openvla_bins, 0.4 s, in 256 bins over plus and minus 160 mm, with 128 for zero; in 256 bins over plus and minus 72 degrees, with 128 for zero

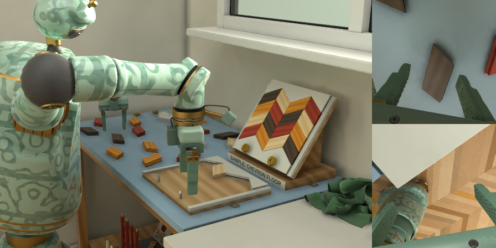R 5 113 1062, 0 96 29, 13 28 -95, 110. L -281 12 1965, 1 96 29, 97 -7 23, 66. Base. Camera 628, 0 -96 -29

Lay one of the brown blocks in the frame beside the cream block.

128 128 128 128 128 128 255 140 147 124 129 131 129 152 128 128 128
